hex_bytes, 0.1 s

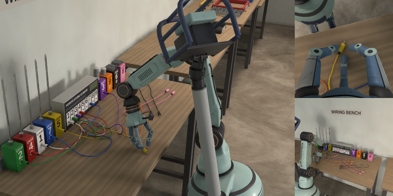R 9 970 1490, 29 88 -37, -90 12 -43, 30, tips 0 -23 147, 20 12 146, -20 12 147. Base. Camera 1005, 1 45 90, 100 -3 0

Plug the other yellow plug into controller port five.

7E7809832800800800C94800800800800800800800800800800800800
